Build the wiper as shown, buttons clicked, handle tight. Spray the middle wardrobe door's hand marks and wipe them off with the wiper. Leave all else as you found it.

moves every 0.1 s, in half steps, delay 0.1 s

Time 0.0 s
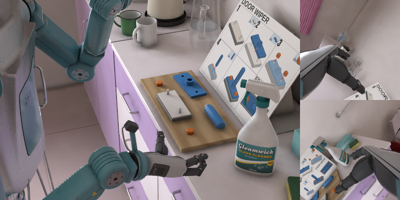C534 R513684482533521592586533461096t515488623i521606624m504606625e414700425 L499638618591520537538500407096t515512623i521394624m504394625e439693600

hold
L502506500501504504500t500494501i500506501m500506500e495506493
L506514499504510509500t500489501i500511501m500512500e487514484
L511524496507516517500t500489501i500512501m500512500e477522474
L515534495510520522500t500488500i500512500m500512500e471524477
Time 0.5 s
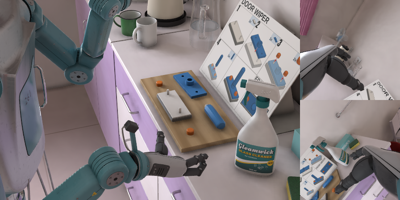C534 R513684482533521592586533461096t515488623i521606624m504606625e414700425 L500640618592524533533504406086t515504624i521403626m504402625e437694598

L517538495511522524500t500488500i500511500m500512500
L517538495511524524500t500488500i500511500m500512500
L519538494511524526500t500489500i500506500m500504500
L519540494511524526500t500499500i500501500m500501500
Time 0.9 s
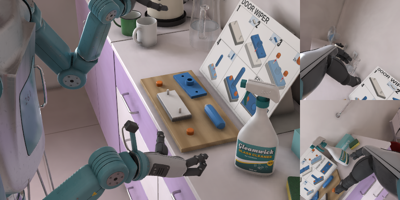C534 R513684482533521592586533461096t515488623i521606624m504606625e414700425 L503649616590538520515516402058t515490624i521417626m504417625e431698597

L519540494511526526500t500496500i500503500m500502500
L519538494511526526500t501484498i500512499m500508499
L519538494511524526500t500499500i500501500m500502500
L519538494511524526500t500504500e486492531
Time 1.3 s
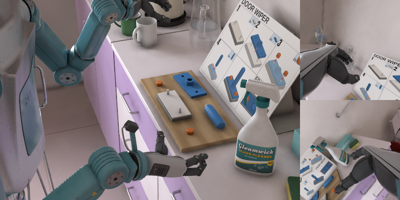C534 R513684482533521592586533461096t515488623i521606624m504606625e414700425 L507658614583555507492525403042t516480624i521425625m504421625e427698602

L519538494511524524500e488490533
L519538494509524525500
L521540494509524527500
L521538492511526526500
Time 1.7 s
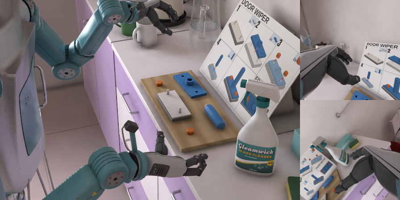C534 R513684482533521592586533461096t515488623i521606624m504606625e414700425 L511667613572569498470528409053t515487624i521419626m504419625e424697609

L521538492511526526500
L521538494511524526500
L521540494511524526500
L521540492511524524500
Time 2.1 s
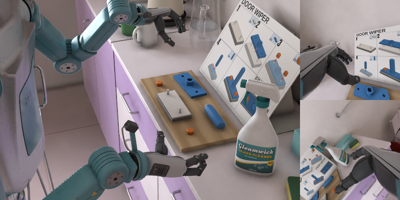C534 R513684482533521592586533461096t515488623i521606624m504606625e414700425 L515676611556583493448528419053t515487624i521419626m504419625e425694613

L523538492511524524500
L523540492511524526500
L523540492511524526500
L521540492509526525500
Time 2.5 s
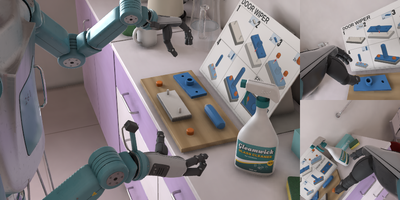C534 R513684482533521592586533461096t515488623i521606624m504606625e414700425 L519685609537593492430522432053t515487624i521419626m504419625e428690616

L521540492509524525500
L523540492511524526500
L522540490511524526500
L522540490511524526500
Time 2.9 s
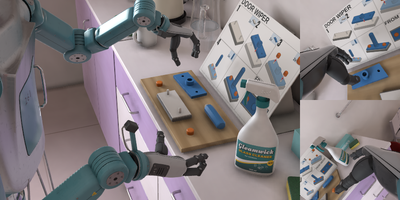C534 R513684482533521592586533461096t515488623i521606624m504606625e414700425 L524694607517598494415511448053t515487624i521419626m504419625e434687618

L519536492510522522500
L515528493507518517500
L509518494504510509500
L504506499501504504500
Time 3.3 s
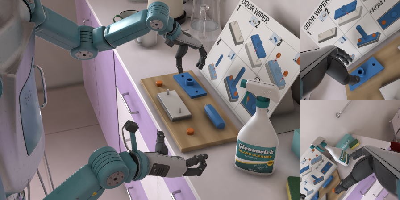C534 R513684482533521592586533461096t515488623i521606624m504606625e414700425 L527701606501600500408500461053t515487624i521419626m504419625e439683617

hold
L500500500
hold
hold
L500510500t500496500i500503500m500503500
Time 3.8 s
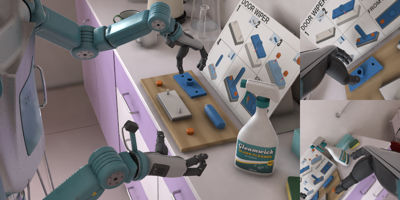C534 R513684482533521592586533461096t515488623i521606624m504606625e414700425 L527702606500600500407500462053t515487624i521419626m504419625e440683616

L498522500t500494500i500505500m500505500
L498534502m500505500
L498540502t500496500i500506500m500505500e485508505
L498540500t500496500i500506500m500505500
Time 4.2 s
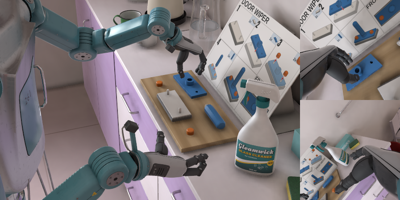C534 R513684482533521592586533461096t515488623i521606624m504606625e414700425 L527707606500600499407500462043t515482624i521424626m504424625e439684616

L498532502i500506500m500505500
L500524502t500496500i500506500m500505500
L500516500t500496500i500506500m500505500
Lt500496500i500506500m500505500
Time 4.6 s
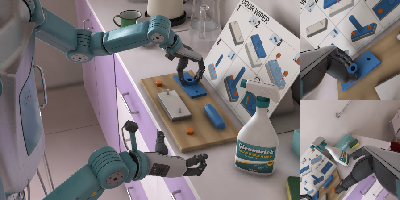C534 R513684482533521592586533461096t515488623i521606624m504606625e414700425 L527713606500600500407500462034t515479624i521431626m504430625e436685616

L498512498t500495500i500507500m500505500
Lt500494500i500507500m500505500
Lt500499500i500507500m500505500
Li500508499m500505500
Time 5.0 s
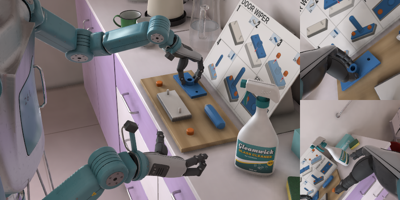C534 R513684482533521592586533461096t515488623i521606624m504606625e414700425 L527713606501600500407501462027t515477625i521435626m504435625e436686616

Li500503499m500505500
Lm500505500
Li500502499m500505500
Lm500505500
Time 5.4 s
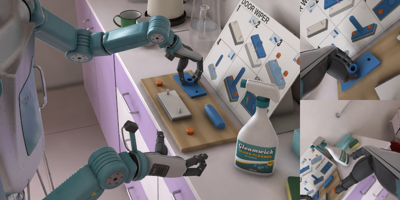C534 R513684482533521592586533461096t515488623i521606624m504606625e414700425 L527713606501600500408501462024t515478625i521437626m504442626e436686616

Lt500497499m500501499
Lt501490498i500507498m500502499
Lt501482496i499511496m500503497
Lt502478495i499514495m500506497
hold
Lt502480495
L498508500
L498488500
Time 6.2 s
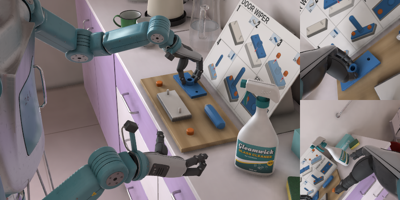C534 R513684482533521592586533461096t515488623i521606624m504606625e414700425 L527713606501600499407500462020t515476624i521438625m504444625e436686616

L498462498502502502500
L495432487502504500500t502484496i499512496m501504498
L486422470500504500500t502486497i499510497m501503499
L473446442500504500500t502484496i499512496
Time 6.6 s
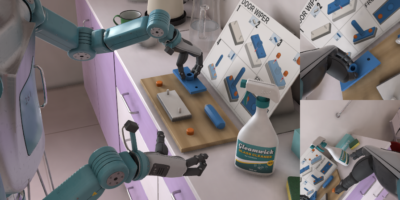C534 R513684482533521592586533461096t515488623i521606624m504606625e414700425 L526705605500600500407500463020t515476624i521438625m504444625e438684617

L462478420500506500500t501482496i499513496m500504498
L458498408t501481495i499514496m500505498
L458502408500504502500
L461508416498504502500i500514495
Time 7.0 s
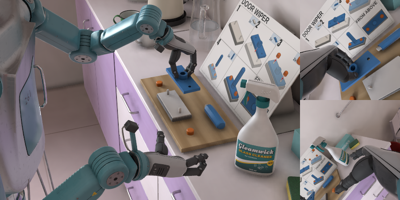C534 R513684482533521592586533461096t515488623i521606624m504606625e414700425 L519698590501600500406501467020t515476624i521438626m504444625e440686613

L468514431498504500500
L482518459500502500500
L493520487
hold
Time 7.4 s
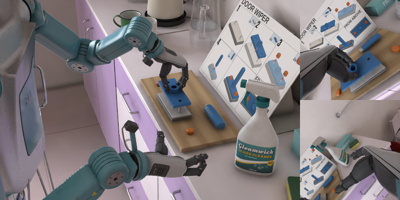C534 R513684482533521592586533461096t515488623i521606624m504606625e414700425 L512700576501600500405501469020t515476624i522438626m504444625e439690607

L500504502
hold
hold
L500502500498500500500
L502506500496498499500
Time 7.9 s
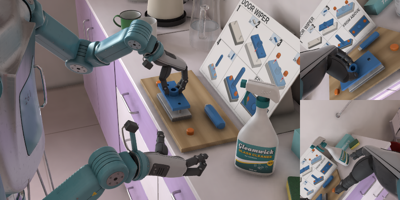C534 R513684482533521592586533461096t515488623i521606624m504606625e414700425 L512703575500600500405500469020t515476624i522438626m504444625e438690606

L502508502
L500510502
L500512500500500498500
L500512500t503481495
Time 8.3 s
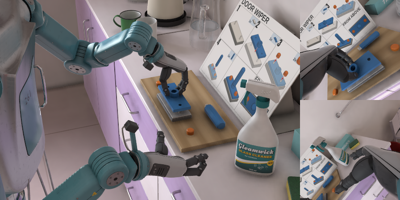C534 R513684482533521592586533461096t515488623i521606624m504606625e414700425 L512704575501600498405500468020t515476624i522438626m504444625e437691607

L500512500
L500512500
L500512500
L500510500
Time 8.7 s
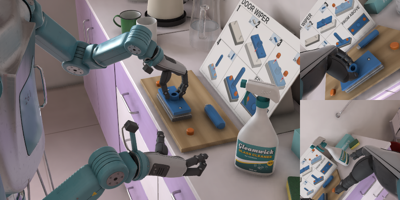C534 R513684482533521592586533461096t515488623i521606624m504606625e414700425 L512707575502600498405501468020t515476624i522438626m504444625e436692607

L500510500
L500510500
L500510500
hold
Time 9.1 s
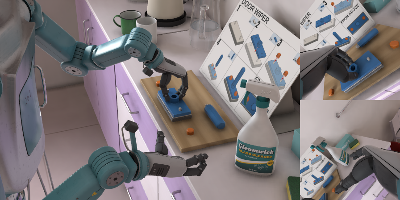C534 R513684482533521592586533461096t515488623i521606624m504606625e414700425 L512709575502600498405501468020t515476624i522438626m504444625e435692607

L500500500
hold
hold
hold
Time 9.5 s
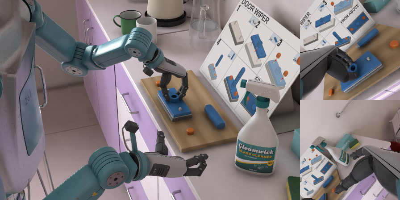C534 R513684482533521592586533461096t515488623i521606624m504606625e414700425 L512709575501600498405501468020t515476624i522438626m504444625e435692607

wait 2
Lt502485497i499511497m500504499
Lt501495499i499504499m500501499
Lt500501500i500499500m500499500
Lt500501500i500499500
Lt500502500i500498500m500498500
Lt500502500i500498500m500497500
Lt500505500i500493500m500492500
Lt500511500i500487499m500484500
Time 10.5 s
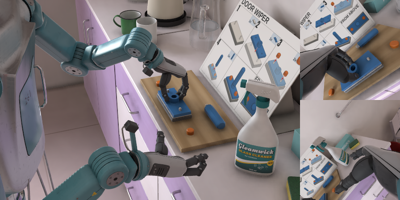C534 R513684482533521592586533461096t515488623i521606624m504606625e414700425 L512709575502600498405501468026t515479624i522435626m504441625e435693607

Lt500513499i499487499m500484500
Lt500508499i499493499m500488500
Lt500499500
Lt500495500m500498500
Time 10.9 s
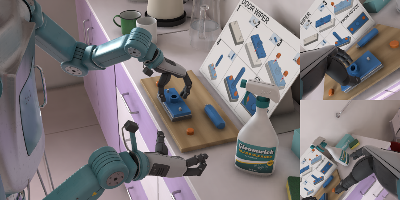C534 R513684482533521592586533461096t515488623i521606624m504606625e414700425 L512709575502600498405501468052t515490624i521422625m504424625e435693607

Lt500494501
hold
Lt500498500
hold
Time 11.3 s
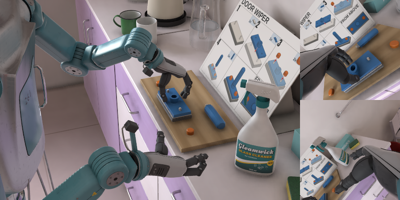C534 R513684482533521592586533461096t515488623i521606624m504606625e414700425 L512709575502600498405501468047t515484625i521422625m504423625e435693607

L500494500
L500478500
L498458502500502502500
L493444518500504502500
L487442537500504502500
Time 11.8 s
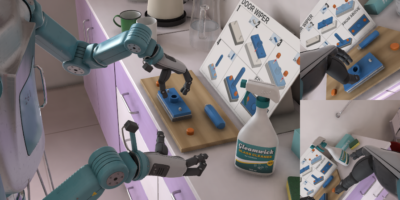C534 R513684482533521592586533461096t515488623i521606624m504606625e414700425 L512704575501600498405501468046t515484624i521422625m504423625e437691607

L479464561502504502500
L474492578502504500500
L472510589500504500500
L470512589500504502500
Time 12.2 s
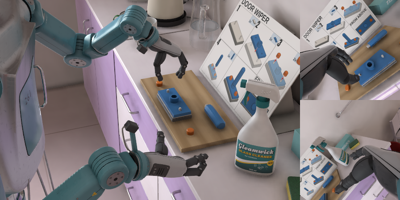C534 R513684482533521592586533461096t515488623i521606624m504606625e414700425 L508696587501600499404501471046t515484624i521422625m504423625e434688615

L470514587502504502500
L473520581502504502500
L482532552
L492540522500502500500
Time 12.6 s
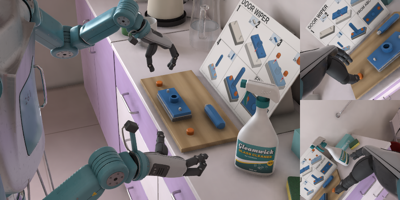C534 R513684482533521592586533461096t515488623i521606624m504606625e414700425 L502700606500600500403500475046t515484624i521422625m504423625e420686626

L499530506
hold
hold
hold
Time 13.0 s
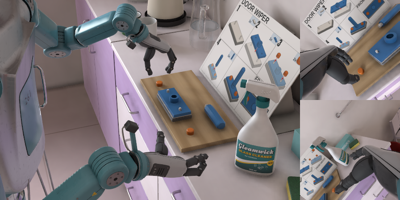C534 R513684482533521592586533461096t515488623i521606624m504606625e414700425 L501705609500600500403500476046t515484624i521422625m504423625e415687627

L500510498t500495500i500504500m500505500
L499520496502502500500
L499532496502502498500i500504500m500505500
L502536498501500496500t500496500i500504500m500505500
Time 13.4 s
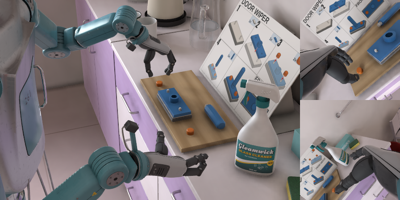C534 R513684482533521592586533461096t515488623i521606624m504606625e414700425 L501708608500600500403500476040t515481624i521425625m504426625e414688627

L500534498m500505500
L500526498t500496500i500504500m500505500
L500516500t500496500i500503500m500505500
Lt500496500i500503500m500505500
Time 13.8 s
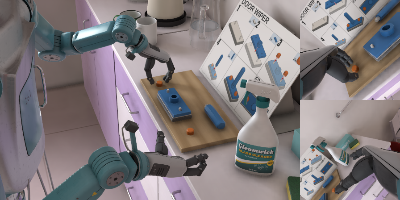C534 R513684482533521592586533461096t515488623i521606624m504606625e414700425 L501714608502600501403502476031t515477624i521429625m504432625e411690625

Lt500496500i500503500m500505500
Lt500496500i500503501m500505500
Lt500496500i500503501m500505500
Lt500496500i500504500m500505500
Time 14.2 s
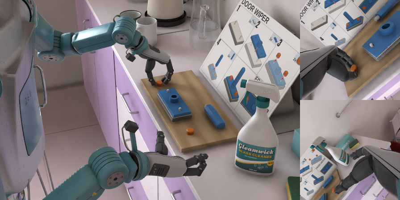C534 R513684482533521592586533461096t515488623i521606624m504606625e414700425 L501715608502600501403502476022t515473624i521433625m504438625e411690625

Lt500496500i500506500m500505500
Lt500496500i500506500m500505500
Lt499500500i500501500m500505500
Lm500506500
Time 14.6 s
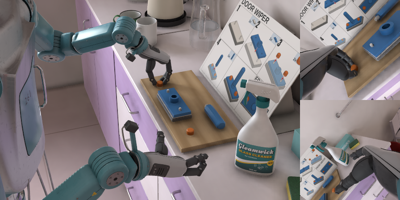C534 R513684482533521592586533461096t515488623i521606624m504606625e414700425 L501715608502600501403502476014t516470625i521437626m504444626e411690625

Lt500495498i500506498m500501499
Lt501490498i500509498
Lt501489498
Lt501490498m500500499
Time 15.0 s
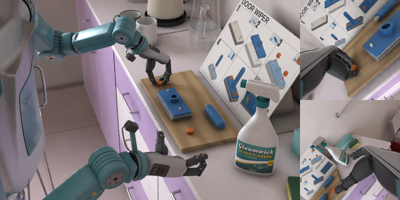C534 R513684482533521592586533461096t515488623i521606624m504606625e414700425 L501715608502600501403502476012t515470624i521438626m504447625e411690625

hold
Lm500501499
hold
L500496500i499509497
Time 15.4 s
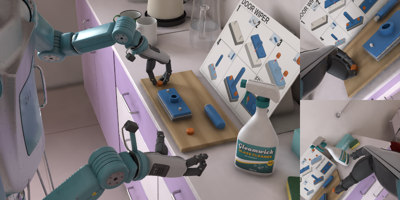C534 R513684482533521592586533461096t515488623i521606624m504606625e414700425 L501715608502600501403502476011t515469625i522438626m504446624e411690625

L500480500500504500500t502491497m500501500
L502462498500508500500
L505446485500512500500t502490497
L510442468500516500500
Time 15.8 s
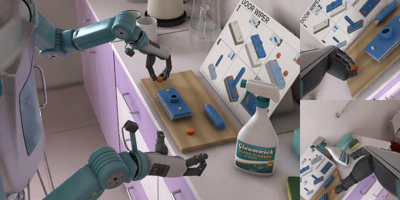C534 R513684482533521592586533461096t515488623i521606624m504606625e414700425 L501709608502600501402502480011t515469624i522438626m504447624e412689626

L516460446500516500500
L521484429500514502500t502489497i499509497
L524500422500514502500
L523504428500514500500
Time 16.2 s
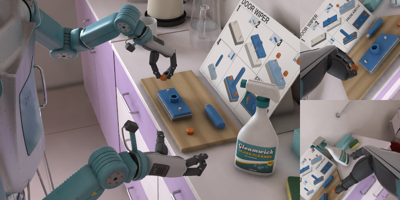C534 R513684482533521592586533461096t515488623i521606624m504606625e414700425 L505703595501600501400501491011t515469624i521438626m504447625e422688624

L514512455i499510497
L505516483
L502512498t503488497
hold
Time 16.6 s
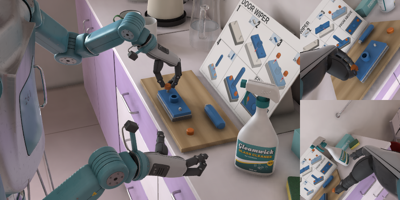C534 R513684482533521592586533461096t515488623i521606624m504606625e414700425 L507705587501600501400501496011t515469624i521438626m504447625e427689619

hold
hold
L498502502
L498504502
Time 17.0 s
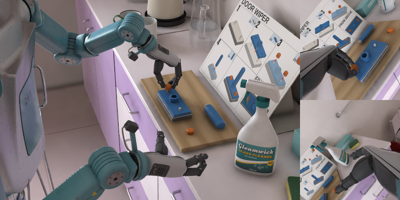C534 R513684482533521592586533461096t515488623i521606624m504606625e414700425 L508705587502600501400502496011t516468624i521438626m504447625e426690619

L500506502
L500506502
L500508500
L500510500
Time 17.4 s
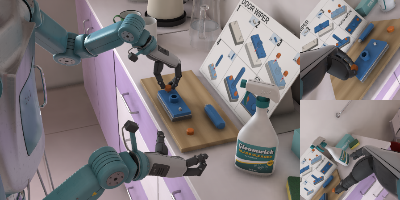C534 R513684482533521592586533461096t515488623i521606624m504606625e414700425 L508706588502600501400502496011t516468624i521438626m504447625e426690619

L500510500
L500508500
L500506500
hold
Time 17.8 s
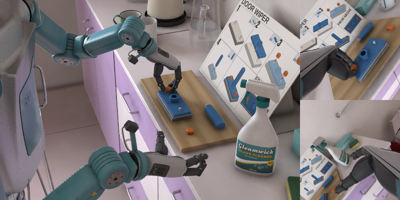C534 R513684482533521592586533461096t515488623i521606624m504606625e414700425 L508708588502600501400502496011t516468624i521438626m504447625e425690619

Lt501489497
hold
hold
Lt501494498i500506498
L500500498t501500500i500501500
